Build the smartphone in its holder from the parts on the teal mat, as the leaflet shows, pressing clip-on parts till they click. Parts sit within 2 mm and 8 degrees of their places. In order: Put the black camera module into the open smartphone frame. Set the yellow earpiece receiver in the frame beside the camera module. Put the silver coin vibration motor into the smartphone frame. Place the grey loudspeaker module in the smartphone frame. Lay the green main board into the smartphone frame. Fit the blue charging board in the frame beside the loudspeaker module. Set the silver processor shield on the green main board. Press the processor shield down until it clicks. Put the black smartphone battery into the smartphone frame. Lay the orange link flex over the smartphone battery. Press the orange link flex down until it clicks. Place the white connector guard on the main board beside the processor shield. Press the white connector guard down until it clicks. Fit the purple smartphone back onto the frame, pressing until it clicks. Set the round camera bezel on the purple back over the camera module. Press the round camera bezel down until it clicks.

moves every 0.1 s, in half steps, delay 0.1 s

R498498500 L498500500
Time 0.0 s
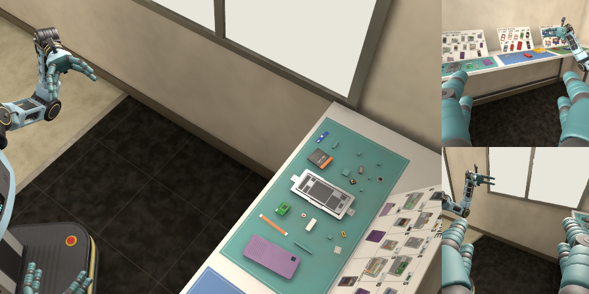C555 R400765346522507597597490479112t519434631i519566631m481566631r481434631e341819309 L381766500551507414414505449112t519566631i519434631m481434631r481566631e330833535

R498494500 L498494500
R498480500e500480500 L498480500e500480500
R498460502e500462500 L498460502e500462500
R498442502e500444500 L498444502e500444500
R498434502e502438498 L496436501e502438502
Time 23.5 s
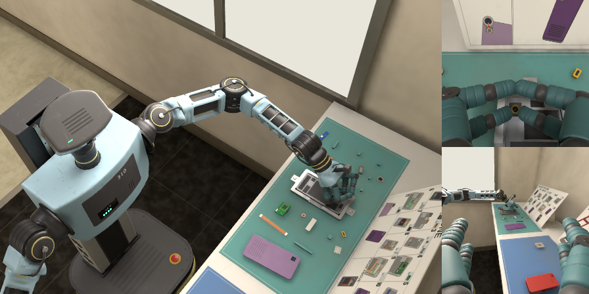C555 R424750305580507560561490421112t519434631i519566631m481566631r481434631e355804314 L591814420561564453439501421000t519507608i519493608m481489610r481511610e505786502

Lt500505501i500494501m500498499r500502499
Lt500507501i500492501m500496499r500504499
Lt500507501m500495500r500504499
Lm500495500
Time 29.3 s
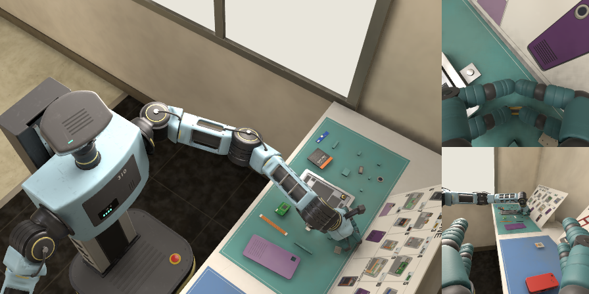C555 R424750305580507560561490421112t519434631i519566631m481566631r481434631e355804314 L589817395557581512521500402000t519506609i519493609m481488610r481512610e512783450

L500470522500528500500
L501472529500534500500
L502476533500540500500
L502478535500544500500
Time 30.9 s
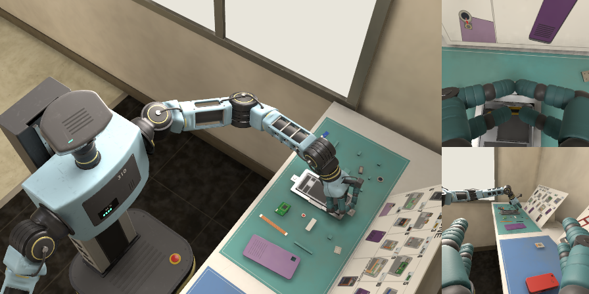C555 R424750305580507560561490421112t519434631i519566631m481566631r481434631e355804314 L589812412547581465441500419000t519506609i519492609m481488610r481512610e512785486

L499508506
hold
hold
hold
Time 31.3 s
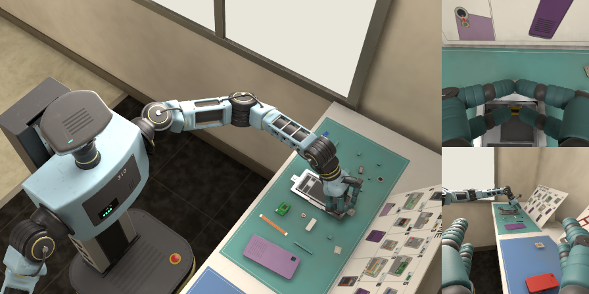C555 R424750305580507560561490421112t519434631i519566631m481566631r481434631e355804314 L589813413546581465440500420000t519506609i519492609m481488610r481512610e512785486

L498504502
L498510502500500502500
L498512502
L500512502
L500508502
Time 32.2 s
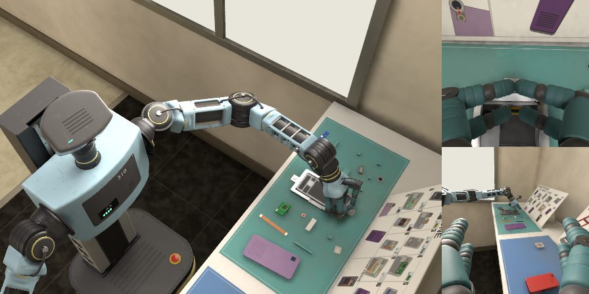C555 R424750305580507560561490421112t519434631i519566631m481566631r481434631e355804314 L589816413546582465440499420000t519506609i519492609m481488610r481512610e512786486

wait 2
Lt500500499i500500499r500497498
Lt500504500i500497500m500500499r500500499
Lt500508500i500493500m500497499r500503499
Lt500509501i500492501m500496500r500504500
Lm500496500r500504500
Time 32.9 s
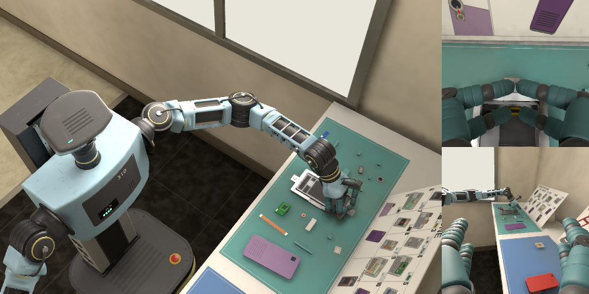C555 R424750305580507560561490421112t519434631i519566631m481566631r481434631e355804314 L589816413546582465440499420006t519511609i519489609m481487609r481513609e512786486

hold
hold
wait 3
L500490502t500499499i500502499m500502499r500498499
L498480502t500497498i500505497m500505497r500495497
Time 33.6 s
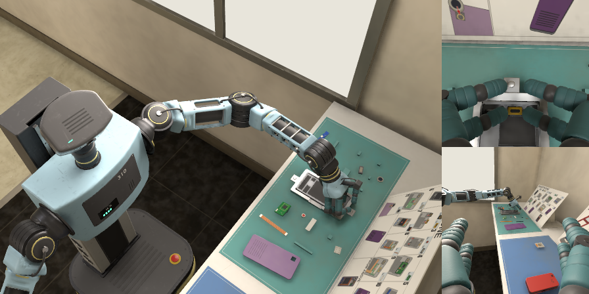C555 R424750305580507560561490421112t519434631i519566631m481566631r481434631e355804314 L589816413546582465440499420016t519516609i519484609m481484609r481516609e512786486

L486472497500502498500t500499499i500502499m500502499r500498499
L472470495497506495500t500498499i500503498m500504498r500497498
L451470491493512493500t500501501i500499501m500499501r500501501
L429474487490518488500t500499500i500501500m500501500r500499500
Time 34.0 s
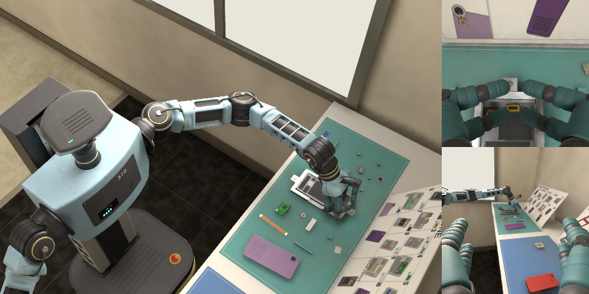C555 R424750305580507560561490421112t519434631i519566631m481566631r481434631e355804314 L587812412546581463438500421011t519514608i519487608m481487608r481513607e511785489

L410476483487524485500t500498499i500504499m500503499r500496499
L394482480485528485500t500496498i500506497m500506497r500494497
L394488480485528485500t500500501i500499501m500499501r500501501
L402498481486526487500i500497502r500503502
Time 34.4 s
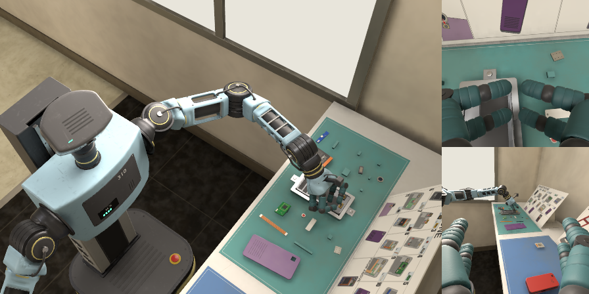C555 R424750305580507560561490421112t519434631i519566631m481566631r481434631e355804314 L573808409548574452429500429005t519512607i519491606m481490607r481509606e506784500

L421510485487522492500
L441518489489516494500
L462520495
L478516498496506499500
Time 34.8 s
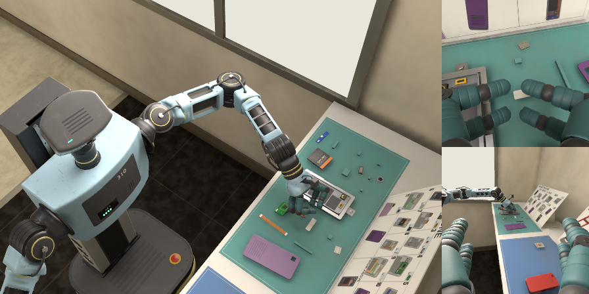C555 R424750305580507560561490421112t519434631i519566631m481566631r481434631e355804314 L561810406546568443422500438010t519513609i519487609m481487609r481513609e502783506

hold
hold
hold
L500500502
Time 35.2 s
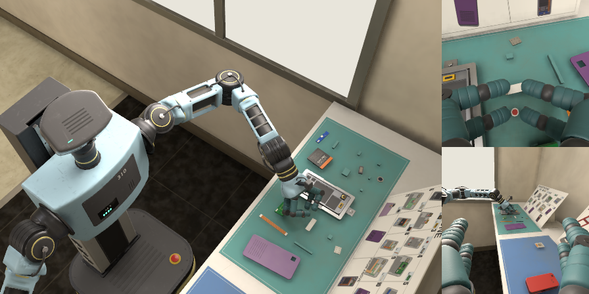C555 R424750305580507560561490421112t519434631i519566631m481566631r481434631e355804314 L559811406545567441421500439010t519513609i519487609m481487609r481513609e502783507

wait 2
L500510502
L498520502
L498528502
L498528502500502498500
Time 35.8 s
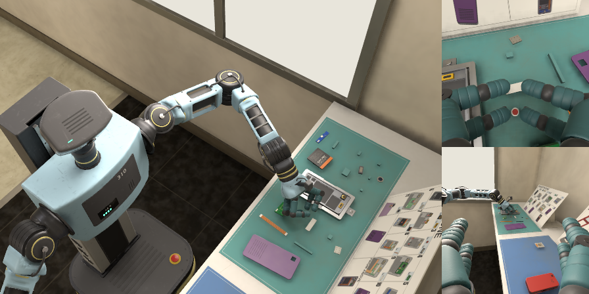C555 R424750305580507560561490421112t519434631i519566631m481566631r481434631e355804314 L559813406545567441421500439010t519513609i519487609m481487609r481513609e502783507

L500524502
L500516502
L500510502500500500500
hold
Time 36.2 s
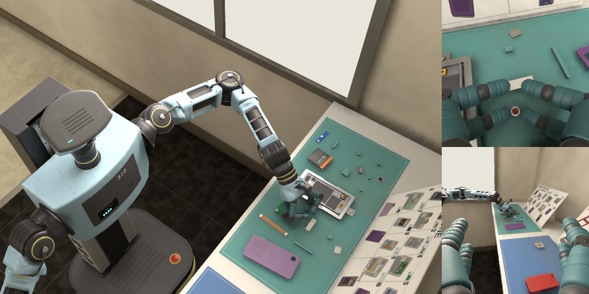C555 R424750305580507560561490421112t519434631i519566631m481566631r481434631e355804314 L559817406545567441420500440010t519513609i519487609m481487609r481513609e502784507

hold
hold
L498500502
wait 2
Lt500495500i500505500m500505500r500495500
hold
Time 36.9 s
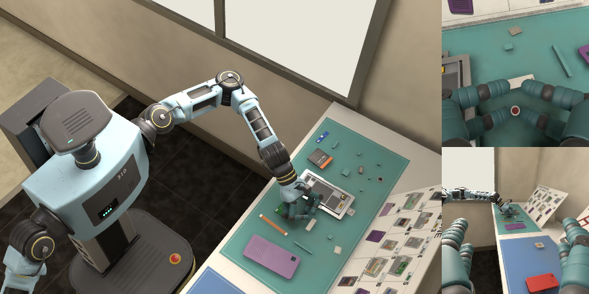C555 R424750305580507560561490421112t519434631i519566631m481566631r481434631e355804314 L559818406545567441420500440010t519513609i519487609m481487609r481513609e502784508

Lt500495500
Lt500495500i500505500m500505500r500495500
Lt500495500i500505500m500505500r500495500
Lt500500499i500501499m500502499r500498499
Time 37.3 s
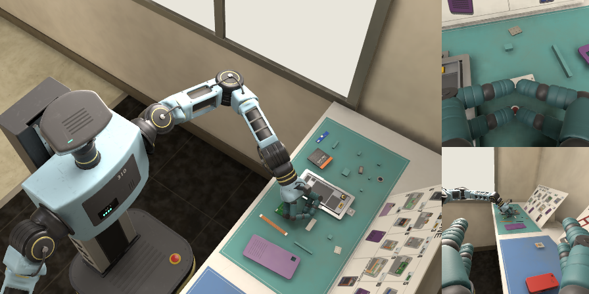C555 R424750305580507560561490421112t519434631i519566631m481566631r481434631e355804314 L559818406545567441420500440000t519507609i519492609m481491609r481509609e502784508

L500498502t500501499
L502492502i500500498m500502497r500498497
L504482511500498500500t500499499i500502498m500503497r500497497
L508470524500494500500t500498498i500504497m500505496r500495496
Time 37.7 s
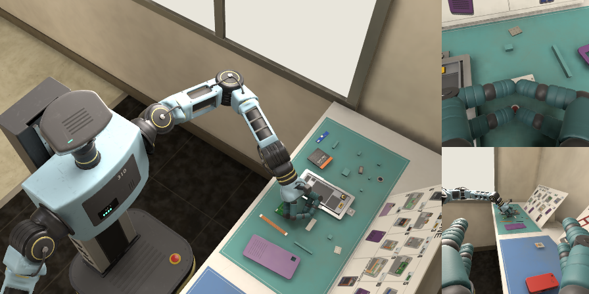C555 R424750305580507560561490421112t519434631i519566631m481566631r481434631e355804314 L559817406545567441420500439000t519507608i519493608m481492608r481507608e502784508

L514462543500490500500t500496497i500505496m500506496r500494496
L523462563500484500500t500498499i500503498m500503498r500497498
L533466586500478500500t500500501i500501500m500501500r500499500
L538474601500474500500
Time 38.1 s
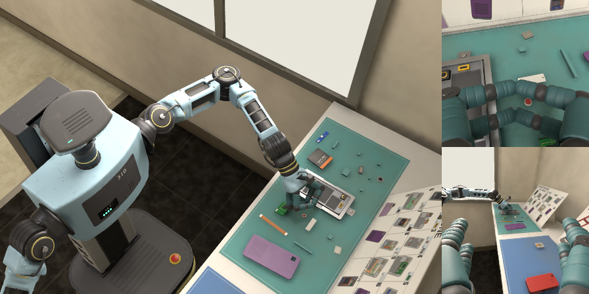C555 R424750305580507560561490421112t519434631i519566631m481566631r481434631e355804314 L563811415549567445425500434000t519507608i519494607m481494608r481506608e498780512

L539482605500474500500m500501500r500499500
L534492598500476500500t500499499
L529502583500480500500m500501499r500499499
L522512565500484500500
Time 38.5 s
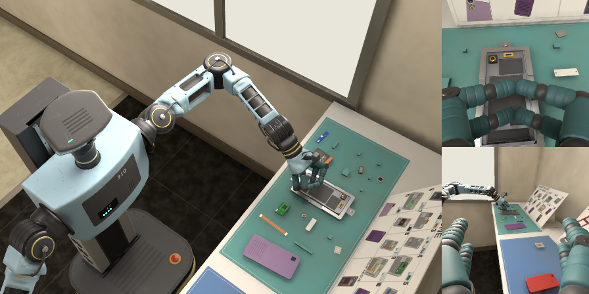C555 R424750305580507560561490421112t519434631i519566631m481566631r481434631e355804314 L568809431556567452435500424000t519507608i519494608m481493608r481507608e492773519

L516516546500488500500
L511516529
hold
L501506506
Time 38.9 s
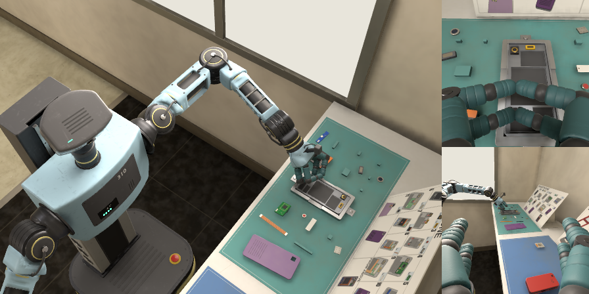C555 R424750305580507560561490421112t519434631i519566631m481566631r481434631e355804314 L571812436558567454439500421000t519507608i519494608m481493608r481507608e490772521

hold
hold
hold
L498490502
L498482500t500501500i500499500m500499500r500501500
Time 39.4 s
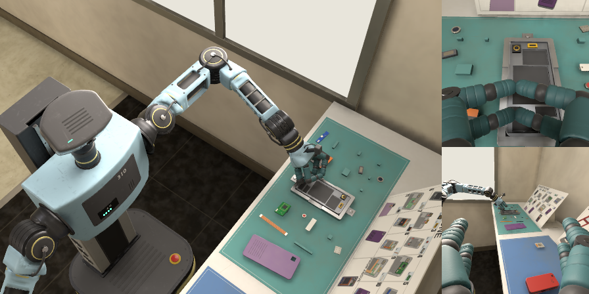C555 R424750305580507560561490421112t519434631i519566631m481566631r481434631e355804314 L571812437558567455439500421000t519507608i519494608m481493608r481507608e490772521

L494474489500502500500t500504501i500496501m500496501r500504501
L489474473500506500500t500506501i500493501m500494501r500506501
L479476449500512500500
L471482427500518500500r500504500
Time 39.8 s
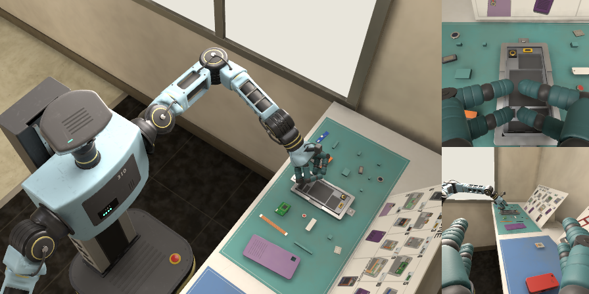C555 R424750305580507560561490421112t519434631i519566631m481566631r481434631e355804314 L569808433557567453437500423008t519512609i519488609m481489609r481511609e491773520

L463486407500524500500m500498500
L459492395500526500500
L459502396498526500500
L461510405498524500500
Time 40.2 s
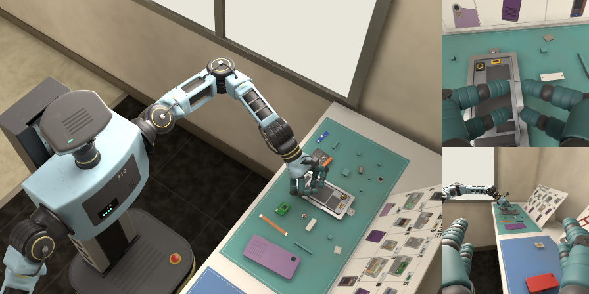C555 R424750305580507560561490421112t519434631i519566631m481566631r481434631e355804314 L564807417550568446427500431010t519513609i519487609m481487609r481513609e498779513

L469518427498520498500
L476522447498514500500
L484522468500508500500
L491516484
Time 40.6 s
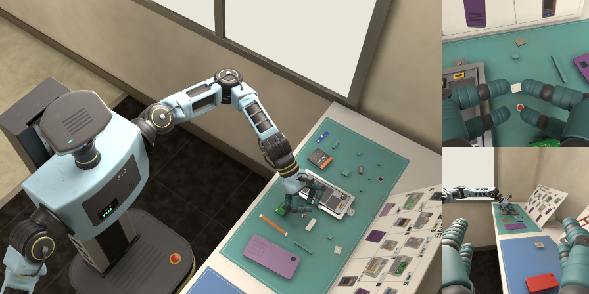C555 R424750305580507560561490421112t519434631i519566631m481566631r481434631e355804314 L559810407546567442421500438010t519513609i519487609m481487609r481513609e502783508

L497510495500502500500
L498504500
hold
hold
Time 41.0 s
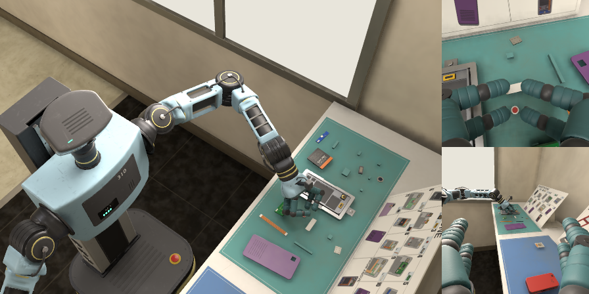C555 R424750305580507560561490421112t519434631i519566631m481566631r481434631e355804314 L559812406545567441421500439010t519513609i519487609m481487609r481513609e502784507

L500510500
L500522500
L500528498500502500500
L500528500
L500522500
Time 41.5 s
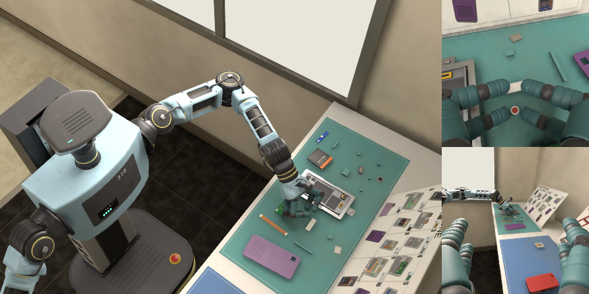C555 R424750305580507560561490421112t519434631i519566631m481566631r481434631e355804314 L559815405545567441421500439010t519513609i519487609m481487609r481513609e502785507

L500518500
hold
L500506502
hold
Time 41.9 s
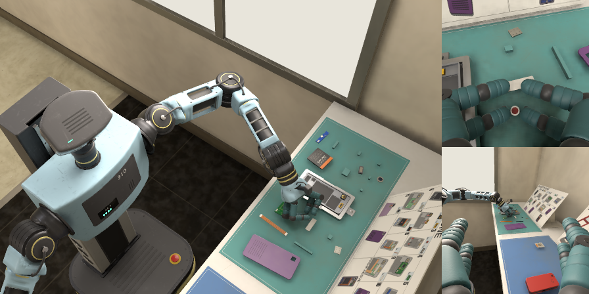C555 R424750305580507560561490421112t519434631i519566631m481566631r481434631e355804314 L559818405544567441420500440010t519513609i519487609m481487609r481513609e502785507

hold
hold
Lt500495500i500505500m500505500r500495500
hold
Lt500495500i500505500m500505500
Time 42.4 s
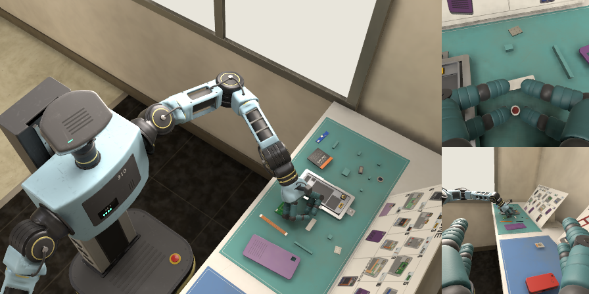C555 R424750305580507560561490421112t519434631i519566631m481566631r481434631e355804314 L559818405545567441420500440007t519511609i519488609m481488609r481512609e502785507

Lt500495500i500505500m500505500r500495500
Lt500496500i500505500m500505500r500495500
Lt500499499i500501499m500501499r500499499
Lt500500498i500501498m500503497r500498497
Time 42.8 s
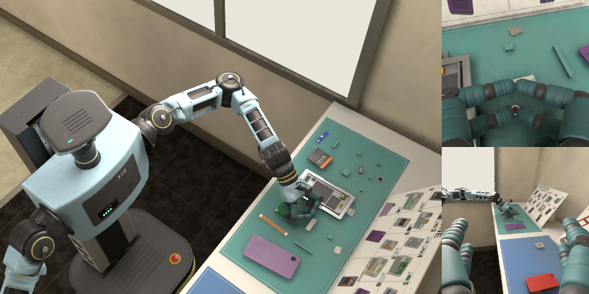C555 R424750305580507560561490421112t519434631i519566631m481566631r481434631e355804314 L559818406545567441420500440000t519506610i519493610m481491611r481509610e502785507

Lr500498497
hold
hold
L498492502
L499486506498498500500
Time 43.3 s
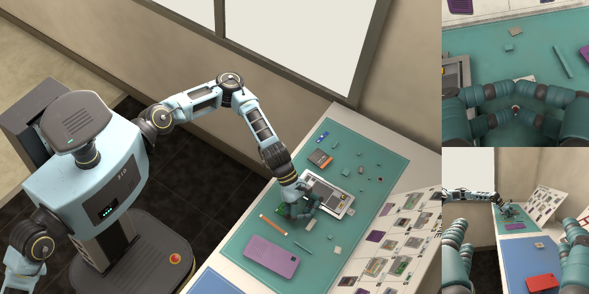C555 R424750305580507560561490421112t519434631i519566631m481566631r481434631e355804314 L559818405544567441420500440000t519507608i519493608m481492609r481509609e502785507

L505474517498496500500
L510466532500492500500
L520462555500486500500
L526464576500482500500
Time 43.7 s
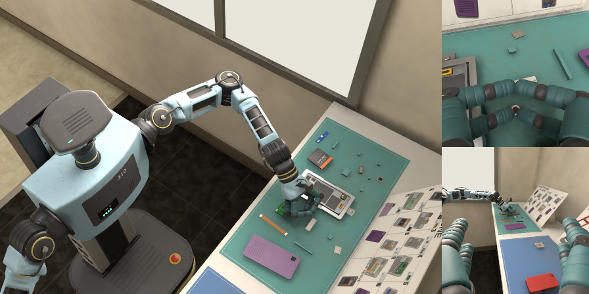C555 R424750305580507560561490421112t519434631i519566631m481566631r481434631e355804314 L560814408546567442422500438000t519507608i519493608m481492609r481509609e500783509

L533470596500476500500
L537478607500474500500
L536488602502474500500
L533498594502478500500
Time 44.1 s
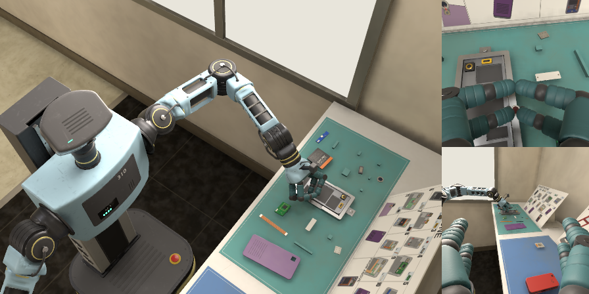C555 R424750305580507560561490421112t519434631i519566631m481566631r481434631e355804314 L566810423553567448430499428000t519507608i519493608m481492609r481509609e494775517

L525508574502482500500
L519516559500486500500
L511516537
L506514522500494500500
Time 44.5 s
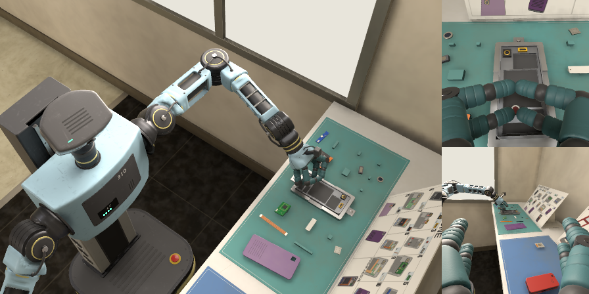C555 R424750305580507560561490421112t519434631i519566631m481566631r481434631e355804314 L570811435558567454438500422000t519507608i519493608m481492609r481509609e490771520

hold
hold
hold
hold
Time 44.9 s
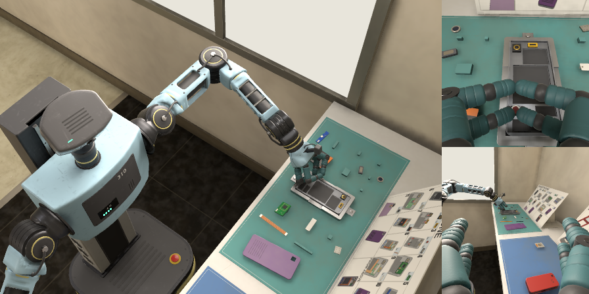C555 R424750305580507560561490421112t519434631i519566631m481566631r481434631e355804314 L571813437558567455439500421000t519507608i519493608m481492609r481509609e490771521

L498502500
L498506502
L498510502
L498508502
L498506502
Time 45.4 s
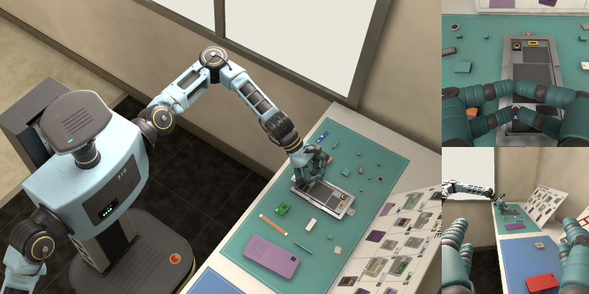C555 R424750305580507560561490421112t519434631i519566631m481566631r481434631e355804314 L571814437558567455439500421000t519507608i519493608m481492609r481509609e490771521

L500504502
hold
hold
hold
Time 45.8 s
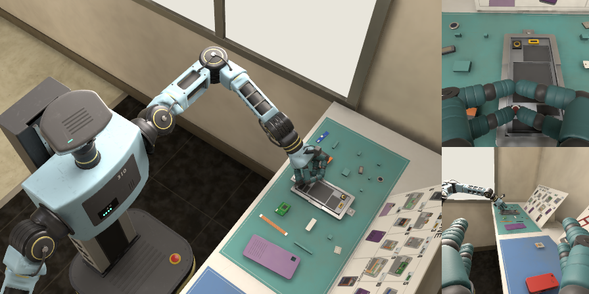C555 R424750305580507560561490421112t519434631i519566631m481566631r481434631e355804314 L571814437558567455439500421000t519507608i519493608m481492609r481509609e490771521

hold
Lm500502498
Lt500501500i500499500m500500499r500499499
Lt500504501i500496501m500497500r500502500
Lt500506501i500494501m500495500r500504500
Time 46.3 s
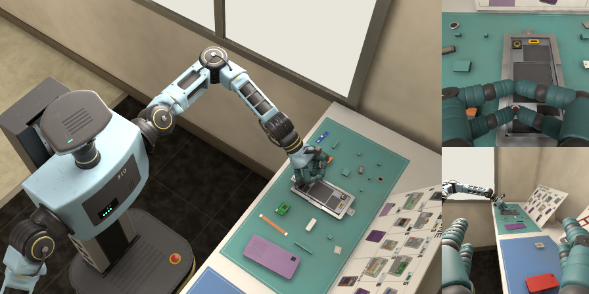C555 R424750305580507560561490421112t519434631i519566631m481566631r481434631e355804314 L571815437558568455439500421000t519508608i519492608m481491609r481509609e490771521

hold
Lm500496500
Lm500497501
Lt500501500m500497501
hold
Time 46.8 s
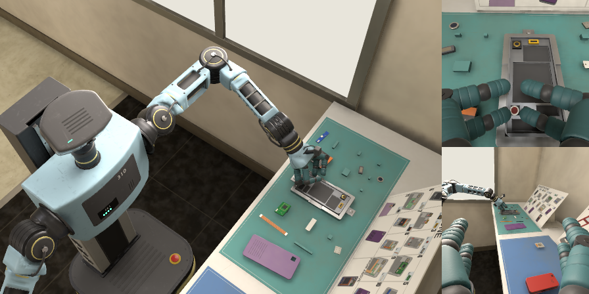C555 R424750305580507560561490421112t519434631i519566631m481566631r481434631e355804314 L571814437558568455439500421010t519513609i519487609m481486609r481513609e490771521

hold
L498492500t500508500i500492500m500490501r500508500
L500482500m500488501
L511476504500498500500
L527472509500494500500m500498500
L548476513498488500500
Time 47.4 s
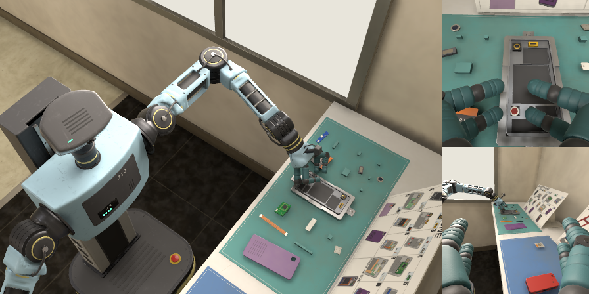C555 R424750305580507560561490421112t519434631i519566631m481566631r481434631e355804314 L572812437559568455440500420025t519521609i519480609m481476610r481520609e491772520

L570478519498482498500m500503500
L589482523498478498500
L605484528499474496500
L614486530499470496500e549540444
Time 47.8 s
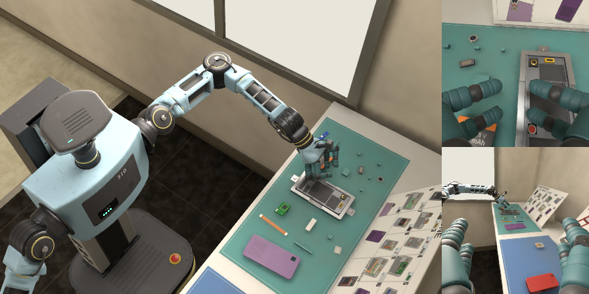C555 R424750305580507560561490421112t519434631i519566631m481566631r481434631e355804314 L583809440563567460447499415026t519521609i519479609m481478610r481521609e496777515

L616492532499470496500
L607498528499472496500
L593506526499474494500
L574514520501478494500
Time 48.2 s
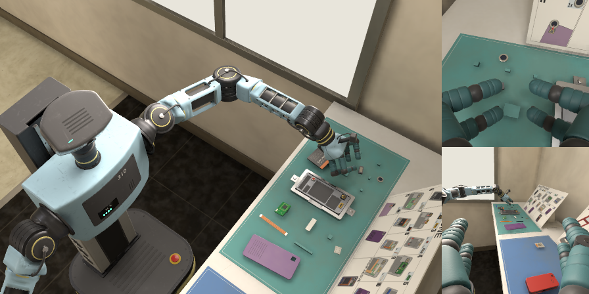C555 R424750305580507560560490421112t519434631i519566631m481566631r481434631e355804314 L601808445568566470460499408026t519521609i519479609m481479610r481521609e503782506

L556518517501484496500
L535516511501490496500
L517514505
L506508503
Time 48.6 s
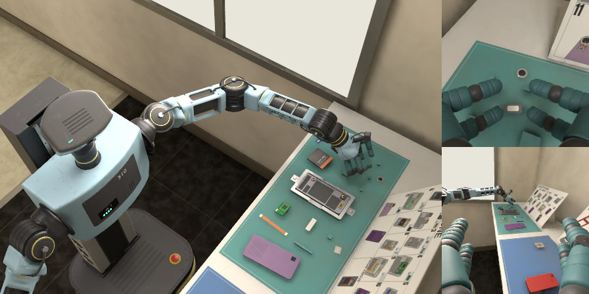C555 R424750305580507560561490421112t519434631i519566631m481566631r481434631e355804314 L610810447572565475468500405026t519521609i519479609m481479610r481521609e506785501

hold
hold
hold
hold
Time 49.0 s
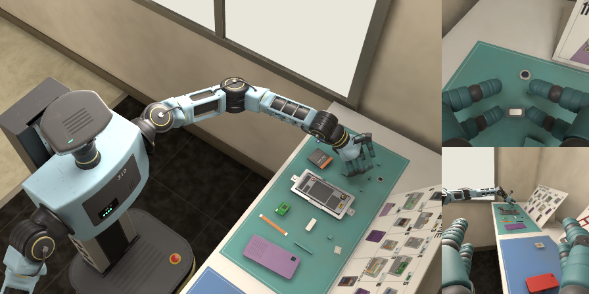C555 R424750305580507560561490421112t519434631i519566631m481566631r481434631e355804314 L611811448573565476469500405026t519521609i519479609m481479610r481521609e506785501

L498510500
L498520500
L498528500500498500500
L500526500
L500522502
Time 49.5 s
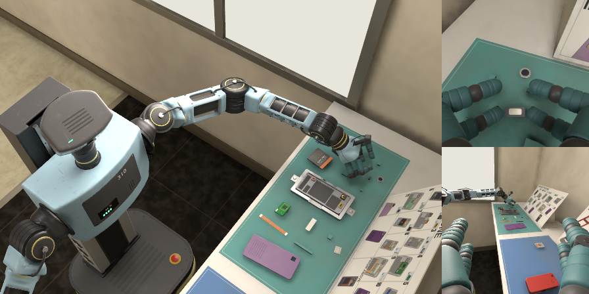C555 R424750305580507560561490421112t519434631i519566631m481566631r481434631e355804314 L611814447573565476469500405026t519521609i519479609m481479610r481521609e506786500

L498516502
L498510502
L498506502
hold
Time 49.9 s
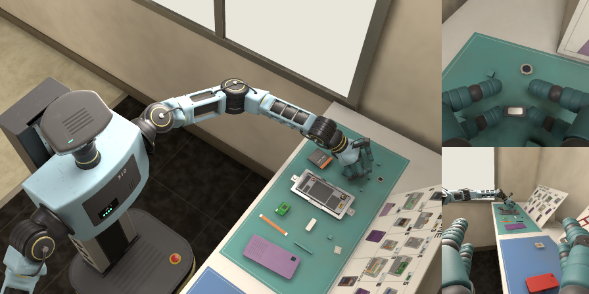C555 R424750305580507560561490421112t519434631i519566631m481566631r481434631e355804314 L611817447573565477470500405026t519521609i519479609m481479610r481521609e506786501

hold
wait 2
Lt500495500i500505500m500506500r500495500
hold
Lt500495500i500505500r500495500
